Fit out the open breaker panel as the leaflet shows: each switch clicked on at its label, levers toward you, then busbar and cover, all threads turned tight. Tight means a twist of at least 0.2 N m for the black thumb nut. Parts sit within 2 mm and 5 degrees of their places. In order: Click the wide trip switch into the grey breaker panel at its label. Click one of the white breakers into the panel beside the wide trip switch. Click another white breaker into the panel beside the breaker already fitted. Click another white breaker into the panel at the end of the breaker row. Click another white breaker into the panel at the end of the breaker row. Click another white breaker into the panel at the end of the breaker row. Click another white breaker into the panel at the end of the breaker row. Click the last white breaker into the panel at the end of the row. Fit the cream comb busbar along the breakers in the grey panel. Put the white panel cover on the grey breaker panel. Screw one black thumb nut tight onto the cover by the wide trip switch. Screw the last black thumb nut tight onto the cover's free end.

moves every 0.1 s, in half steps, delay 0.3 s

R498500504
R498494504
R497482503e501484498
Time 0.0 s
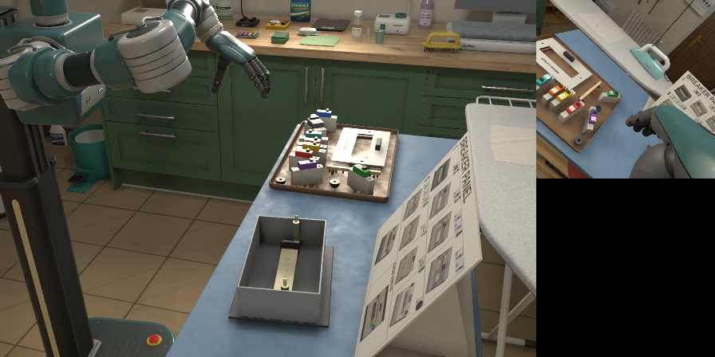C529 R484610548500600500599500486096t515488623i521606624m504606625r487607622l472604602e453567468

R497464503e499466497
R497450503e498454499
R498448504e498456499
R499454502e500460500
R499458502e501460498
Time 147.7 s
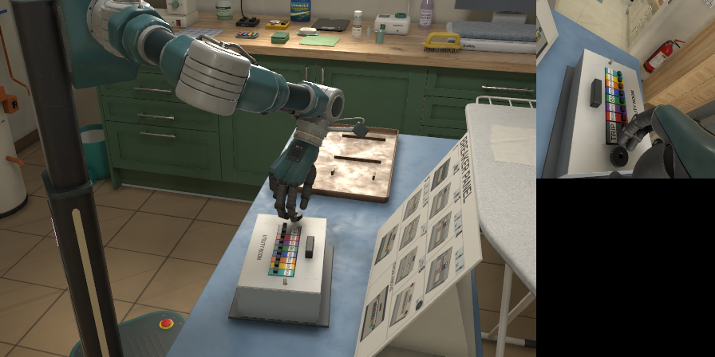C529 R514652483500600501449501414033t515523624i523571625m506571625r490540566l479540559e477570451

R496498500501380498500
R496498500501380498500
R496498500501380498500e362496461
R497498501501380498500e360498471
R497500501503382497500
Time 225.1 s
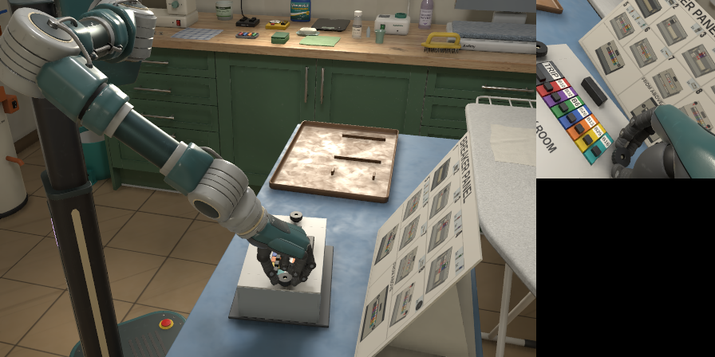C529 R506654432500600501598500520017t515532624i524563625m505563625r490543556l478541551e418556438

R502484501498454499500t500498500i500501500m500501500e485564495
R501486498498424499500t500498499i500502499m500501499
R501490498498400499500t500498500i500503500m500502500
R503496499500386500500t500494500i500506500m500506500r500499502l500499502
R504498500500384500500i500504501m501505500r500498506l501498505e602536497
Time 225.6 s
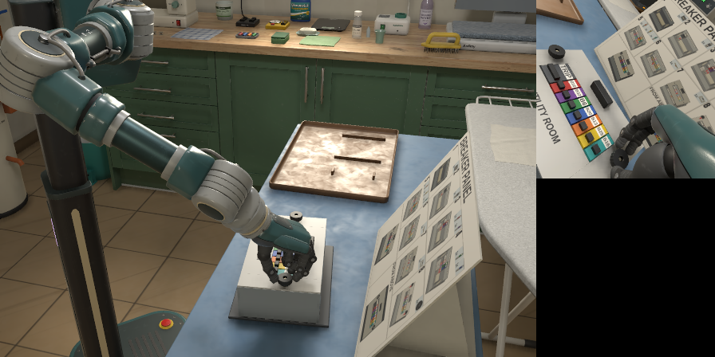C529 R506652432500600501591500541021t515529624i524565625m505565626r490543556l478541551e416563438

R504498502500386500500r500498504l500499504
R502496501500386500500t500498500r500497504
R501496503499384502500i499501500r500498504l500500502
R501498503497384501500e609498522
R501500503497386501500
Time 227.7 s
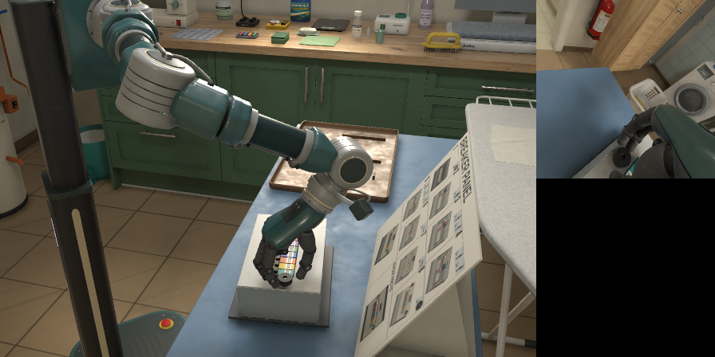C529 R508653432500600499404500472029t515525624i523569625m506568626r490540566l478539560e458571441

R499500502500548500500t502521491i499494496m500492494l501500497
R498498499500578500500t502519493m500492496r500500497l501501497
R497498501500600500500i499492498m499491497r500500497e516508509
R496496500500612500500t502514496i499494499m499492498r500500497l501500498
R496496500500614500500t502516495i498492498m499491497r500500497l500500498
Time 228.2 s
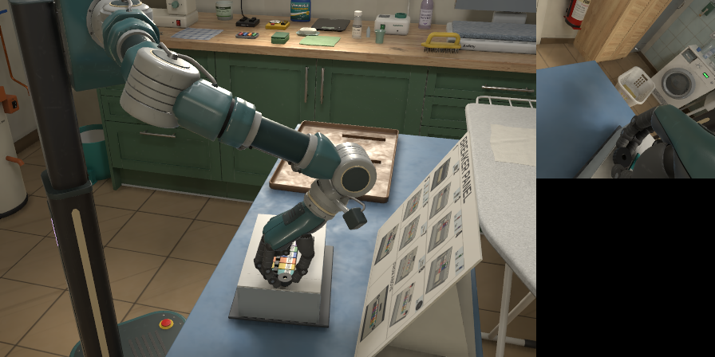C529 R507654432500600500401500487019t515531623i523564624m506565624r490540564l479539558e460571442

R496496500498614499500t501511497i499495499m500494498r500500497l500500498e475508491
R496496500498614499500t501513496i499493498m500492497l500500498
R497498503501616498500t502516494i499491497m500490496r500501497l500501498
R495498502501616498500t502519493i499490497m500489496l500501498e415510480
R497498503501614498500
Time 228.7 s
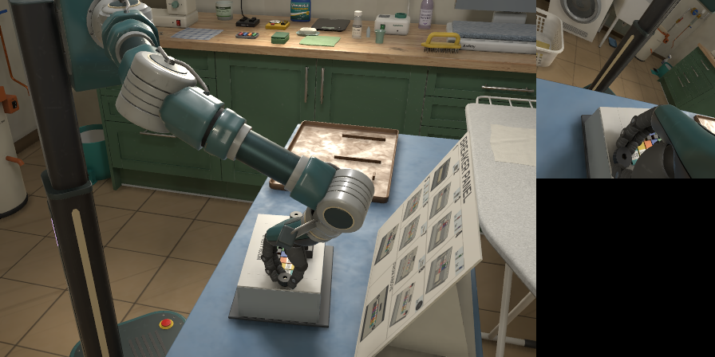C529 R507654432499600500440500580018t515532623i523565625m506565624r490540559l479540554e458572441

R497498503499614497500t502522492i498487496m500485495r499501499l500501499
R497498503498614499500l500501499e396492493
R498498504500612500500i498487496r500501499
R498498504501592498500
R498498504498572499500e447474505
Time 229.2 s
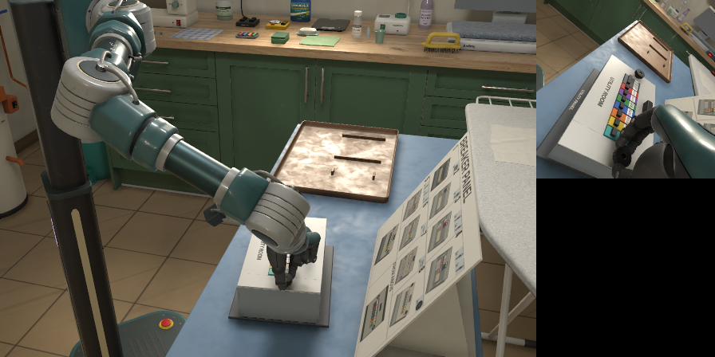C529 R506654432500600500526500597017t515532623i524564625m506565625r490541557l478541552e436573436

R499498502498564499500t503523491r499502499
R499498502498562499500
R499498502498540499500
R499498502498516499500
Rt506523491
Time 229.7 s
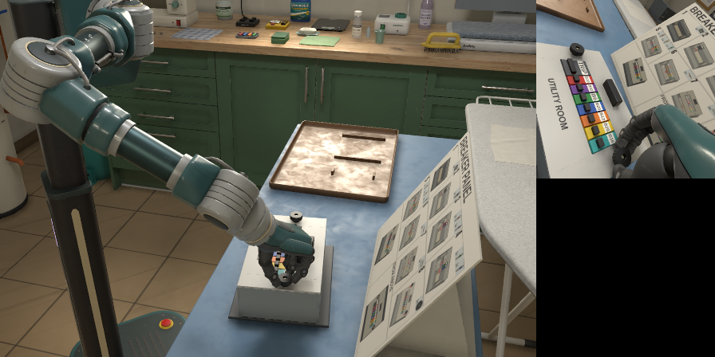C529 R506654432500600501589500545017t514532623i524563625m507565625r490543556l478542551e418566437

hold
Rt505518494i498491497m499489495
Rt501506498i499497499m500496498
R497496501500496500500t499500500i500501500m500501500
R497492501498478499500t499499500i500501500m500501500
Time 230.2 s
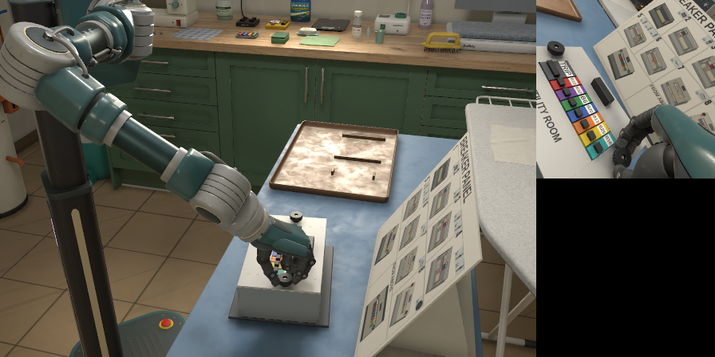C529 R506654432500600501594499533017t513532623i524563625m507565625r489543556l478542551e417561438

R500488500497452501500t500498500i500501500m500501500
R502486501497420501500t500498500i500501500m500501500
R501488503498398499500t500494500i499504499m500504499r500499501l500499501
R501494503500386500500t501494501i499505500m500505500
R501498503500384500500t502495501i499504500m500503500r500498506l501498505e609534500
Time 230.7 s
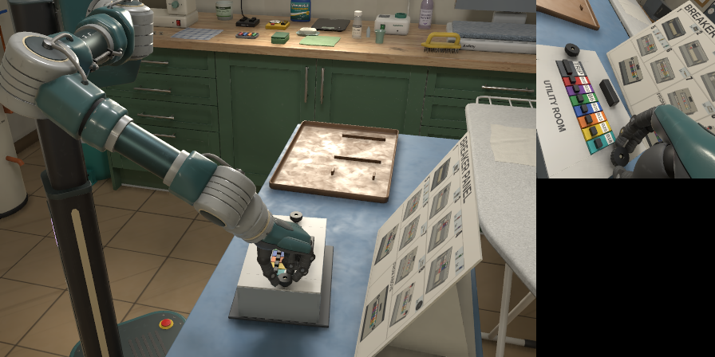C529 R506652432500600500585500553022t513530623i525566625m507568626r489543556l478542551e417565437

R503498503500382500500t502497501r500499504l501499503
R503498503497382501500r500499507l500500504
R502498505497382501500l500499504e611500521
R500500504499384502500r500499505l501499504
R500498504499384502500r500500502
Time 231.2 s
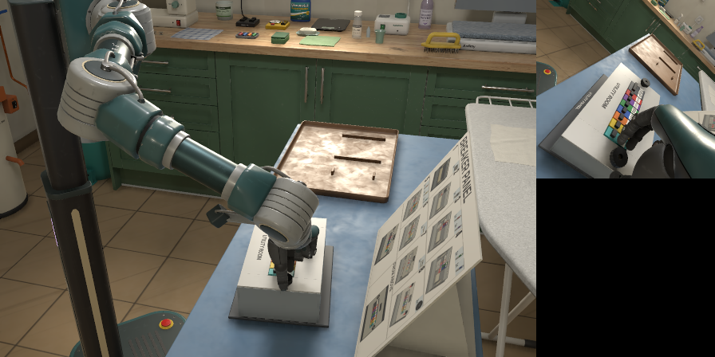C529 R506651431501600501502499600033t514523624i524571625m507572625r490541560l478540555e438573437

R498500504497384501500r500500501
R498500505497382501500l500500501
R498500504499382502500e522500510
R498500504499384502500
R498500504500388500500
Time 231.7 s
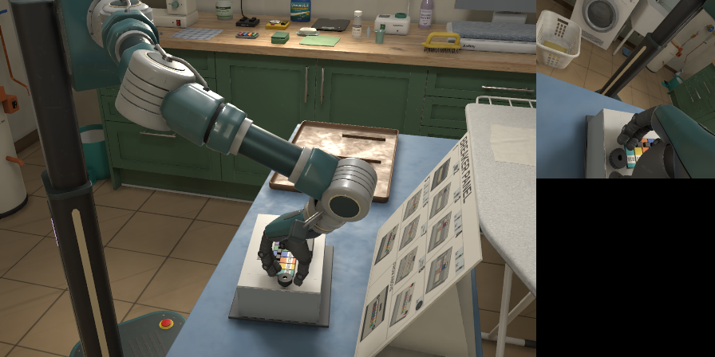C529 R507651432501600500416500554034t514523624i524571625m507572625r490541566l479539559e458571441

R498508504500408500500
R498514504500432500500
R498512504498464499500
hold
hold
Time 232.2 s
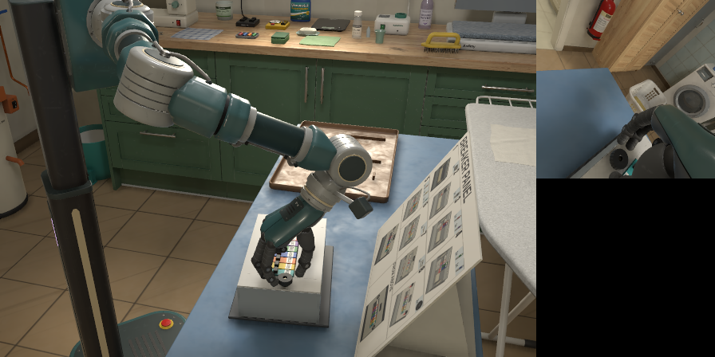C529 R507652432500600500406500465034t514523624i524571625m507572625r490541566l478539560e458570441

R497498501500500500500
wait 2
R497500501t501503500i500499501m499497500
Rt501509500i500493501m499491500
Rt500511500i500489500m500488500
R498500504t500506499i500497499m500497499
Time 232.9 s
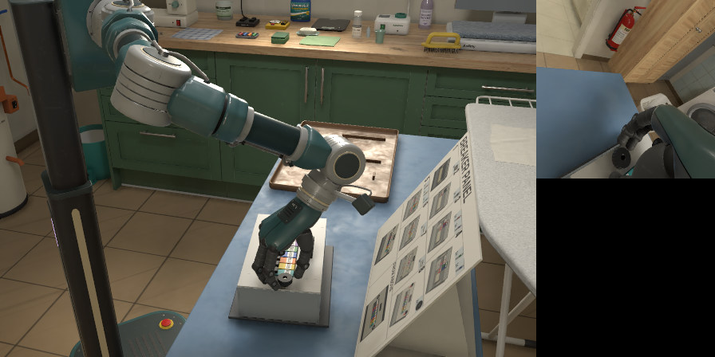C529 R507654432500600500411500455034t514523624i524571625m507572625r490541566l478539560e457570441

Rt501517494i499493497m500493496r500500498l501501498
Rt503530487i498488495m499487492r500500497
Rt504534485i497484494m499483492l501501497
Rt503525490i498488496m499486494r500500497l501500497
Rt503525490i498487496r500500497
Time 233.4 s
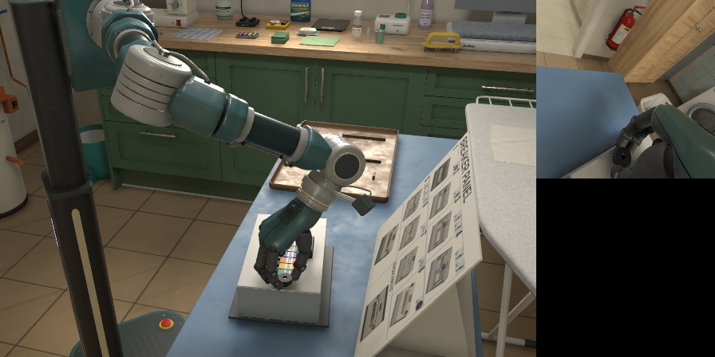C529 R507654432500600500410500455018t515531624i524564625m506565625r490541565l479539559e457570441

R496498500500504500500t503529487i498485495m500484493l500500498
R497498501500522500500t504533484i497484494m500483492r500500497l500500498
R497498501500542500500t504532485i497485495m500484493l500500498
R497498501500552500500t505533484i497485494m499483492r500501497l500501498
R497498501500550500500t507536482i497483494m499480491l500501498
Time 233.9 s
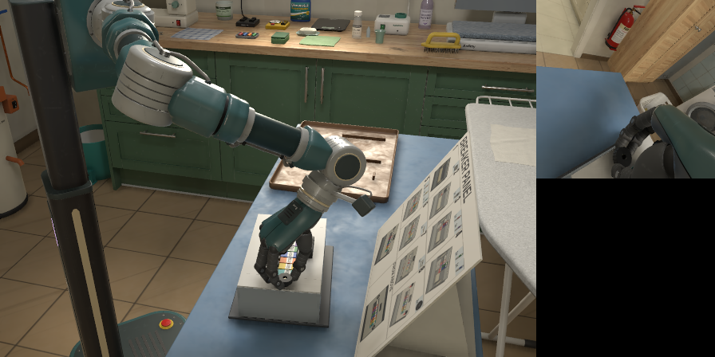C529 R507654432500600500410500457017t515532624i524563625m506564624r490541561l479540555e457570441

R497498501500534500500r500501498l500501498
R497496503r500501498
Rl500501499
Rt510537481r500501499
R497498503500504500500
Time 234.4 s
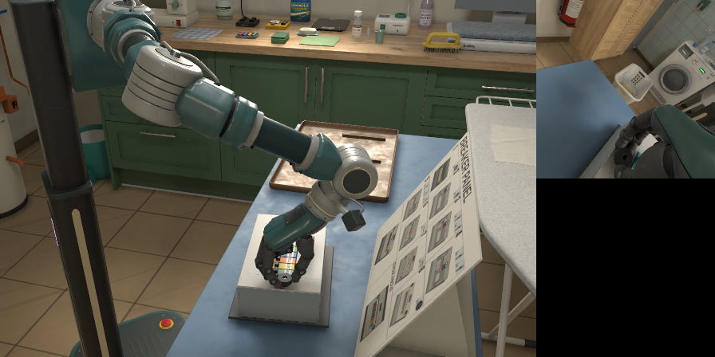C529 R507654432500600500400500492016t511532623i523562625m506565625r490541557l478541552e460570442

R497498503501516498500
R497498503501532498500
R497498503500540500500t511537481m499479490r499501500
R497498503500540500500
R498498504500528500500
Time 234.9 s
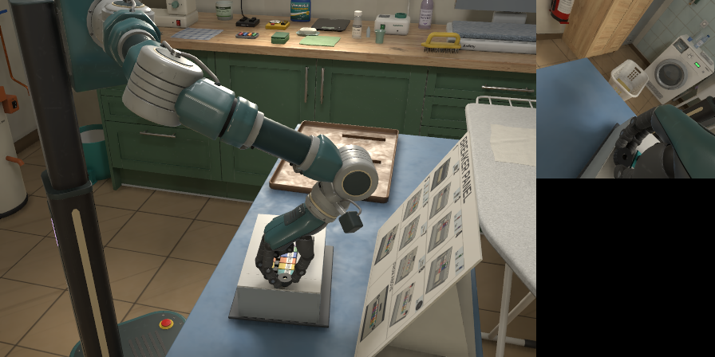C529 R507654432500600500400500499017t512532623i524562625m506565625r490542556l478542551e461570442

hold
Rt514537481
hold
R498498504501502498500
R498498504501512498500
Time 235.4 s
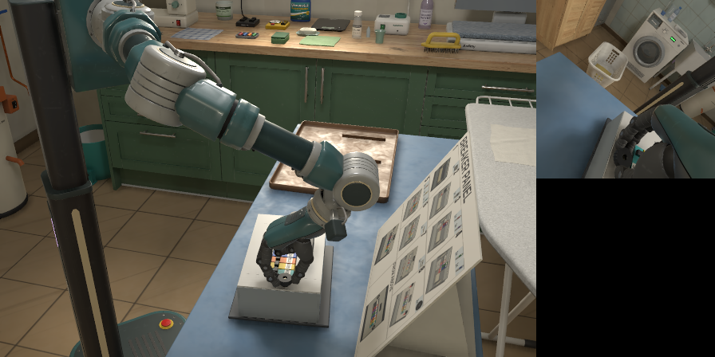C529 R507654432500600500402500522017t510532623i524562625m509565625r489543556l478542551e462570442

R498498504500522500500t514536481m496478489
R498498504500520500500
hold
Rm501479490
hold
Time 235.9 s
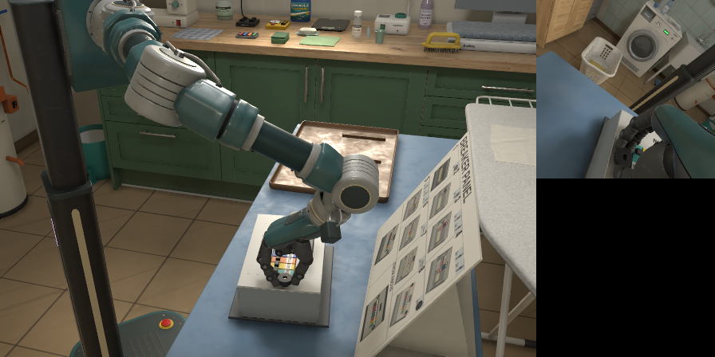C529 R507654431500600500405500531016t516533623i524561624m506565625r489543556l478542551e462570442

R499496506500502500500t505535482m502482491
R499496506500512500500
R499498506500522500500
R499498506500518500500
hold
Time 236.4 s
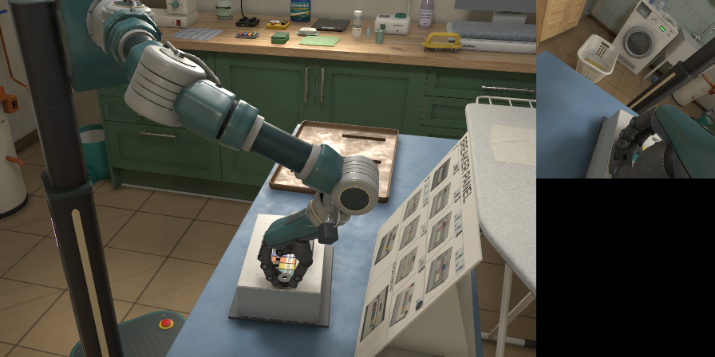C529 R507654432500600500405500533015t519533623i524562625m503564625r489543556l478542551e462570442

R500496509501504498500
Rt505535482i497484493m502481490
hold
Rt504527488i498488495m502485493
Rt502510497i499496499m501495498
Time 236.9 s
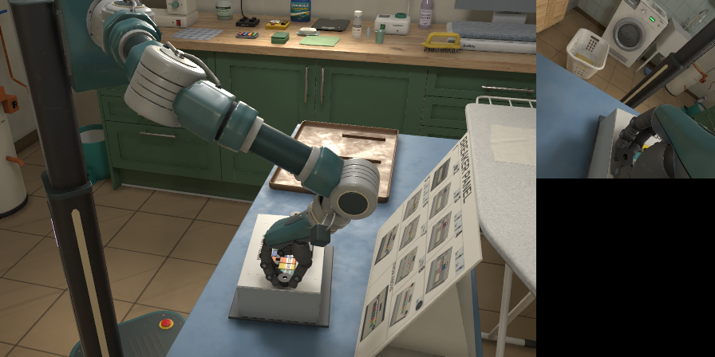C529 R507654431500600500409500542015t517534623i524562625m503564625r489543556l478542551e462570442

R499494508t501500500i500501500m500501500
R499488508t500499500i499502500
R499478508t500499499i499502500m499501500
R495460507t500499499i499502500m499502500
R487444505t500494500i500504500m500506500r500499501l500499501
R475428502t499488501i500510500m502511500r500500503l500500503
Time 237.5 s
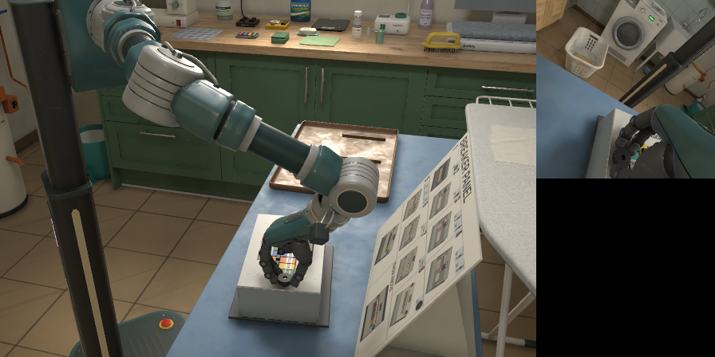C529 R507653432500600500409500542020t517530624i525565625m503565625r489543556l478542551e461570442

R465418504m503508500r500499504l501498505
R461418505t499493501r501497505l501499503e457470490
R463428505m502500500r500498506l501498505e466460494
R472448505t499499500e479466497
R482466505i500500501r500501503l501499504e487482499
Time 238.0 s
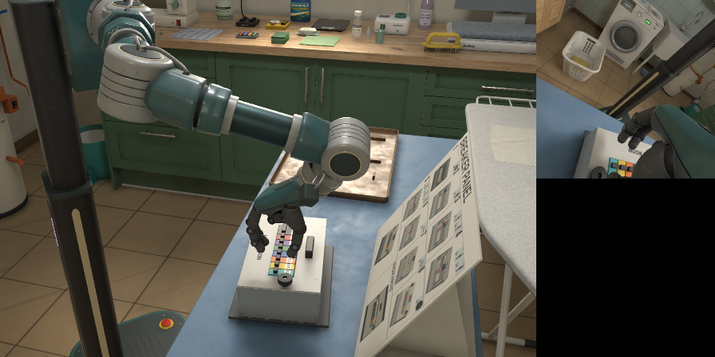C529 R502636433501600500409501542040t516520624i524574625m504575625r490542560l478540555e451568439

Rr500500502e500494500
R497494503
hold
R499498502
hold
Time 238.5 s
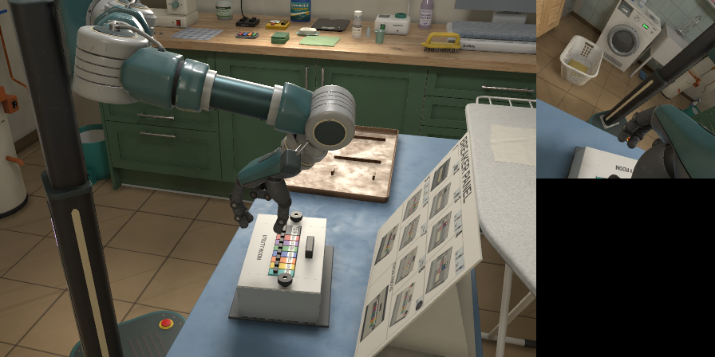C529 R497626433500600500409500542041t515519624i524575626m506575625r490540565l479539560e444561438

hold
hold
hold
hold
hold
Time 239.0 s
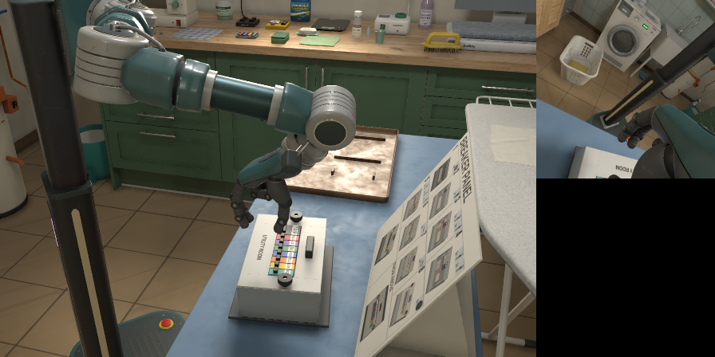C529 R497626433500600500409500542041t515519624i524575626m506575625r490540566l479539560e444561438

hold
hold
hold
hold
hold
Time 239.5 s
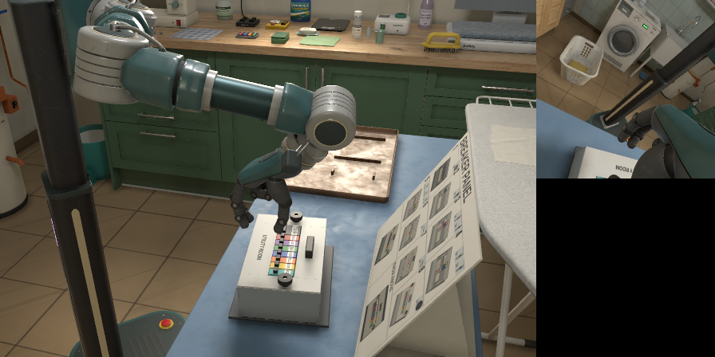C529 R497626433500600500409500542041t515519624i524575626m506575625r490540566l479539560e444561438

done
